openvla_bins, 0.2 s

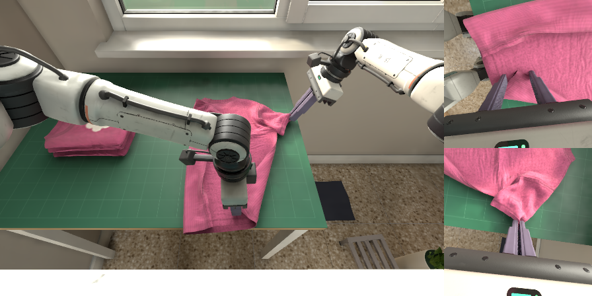R 239 -108 692, -34 54 77, -1 -82 58, 3. L 36 133 533, 9 57 82, -1 -82 58, 53. Base. Head 0 55. Camera 1293, 0 -57 -82

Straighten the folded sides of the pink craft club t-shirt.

128 128 128 128 128 128 11 128 128 128 128 128 128 66 128 128 128 128 128
